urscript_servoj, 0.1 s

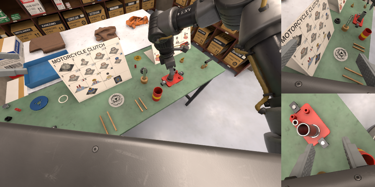R joints 111 -9 -135 79 -69 22 69, 578 -124 202, 8 -38 -92, -98 -19 -1, 51. L joints 62 121 -65 126 -23 33 -94, 361 485 392, 65 -55 -53, -62 -78 5, 110. Torso joints 741. Base. Camera 117 8 671, 51 5 -86, 11 -99 0
servoj([1.9289, -0.1513, -2.3576, 1.3768, -1.2073, 0.3820, 1.2128]) # right
rq_move(137) # right
servoj([1.0770, 2.1086, -1.1367, 2.1915, -0.3953, 0.5729, -1.6330]) # left
rq_move(0) # left
set_torso([0.741])
set_base([0.000, 0.000, 0.0000])

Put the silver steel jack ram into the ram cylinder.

servoj([1.9415, -0.1710, -2.3279, 1.4979, -1.1979, 0.1520, 0.9563]) # right
servoj([1.0767, 2.1082, -1.1358, 2.1926, -0.3955, 0.5714, -1.6322]) # left
set_base([0.000, 0.000, -0.0002])
